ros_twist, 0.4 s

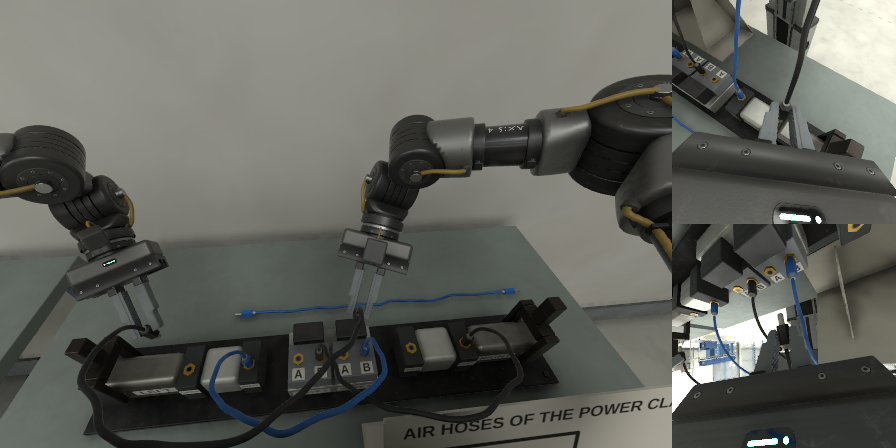R 356 -13 209, -74 20 -64, -20 -98 -7, 16. L 299 313 212, -61 -48 -63, -56 83 -9, 16. Base. Camera 131 7 617, 72 6 -70, 8 -100 0

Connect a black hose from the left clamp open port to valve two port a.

right_twist: {linear: {x: -0.036, y: 0.035, z: -0.135}, angular: {x: -0.07, y: 0.34, z: 0.00}}
right_gripper: {position: 0.000}
left_twist: {linear: {x: -0.024, y: -0.040, z: -0.134}, angular: {x: -0.05, y: 0.33, z: 0.01}}
left_gripper: {position: 0.000}
cmd_vel: {linear: {x: 0.000, y: 0.000}, angular: {z: 0.000}}
